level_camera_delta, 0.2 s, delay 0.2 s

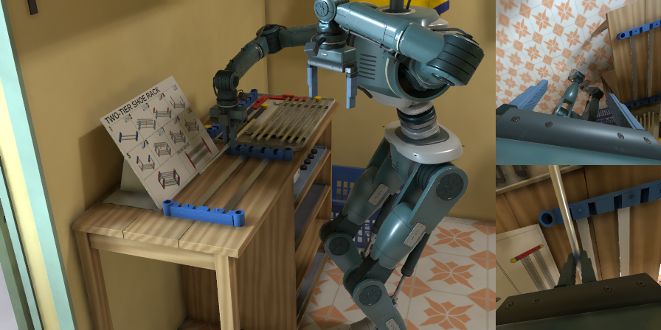R -93 711 1716, -1 100 0, 93 1 -36, 11. L 174 432 1293, 1 100 0, -62 0 78, 110. Base. Camera 784, -2 42 91, 100 5 0

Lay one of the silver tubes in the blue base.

R491500480501500499489 L500500500 B500500500
